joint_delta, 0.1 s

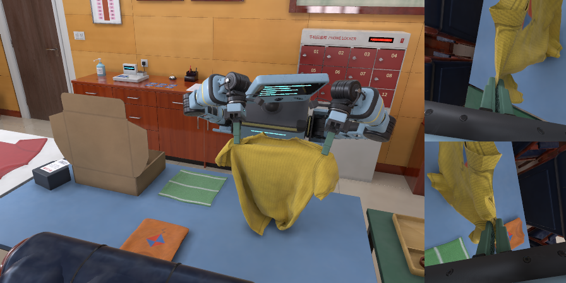R joints 151 16 -75 71 87 -93 -35, 633 -53 1108, 49 17 -86, 87 0 49, 5. L joints 151 39 -74 78 90 -94 -51, 638 237 1118, 52 -17 -84, -85 0 -52, 3. Torso joints 257. Base. Camera 1572 163 1536, -87 -28 -41, -32 95 1

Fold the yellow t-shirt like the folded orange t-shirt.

R514494503471468523471502 L510484507474467526480497 B500500500
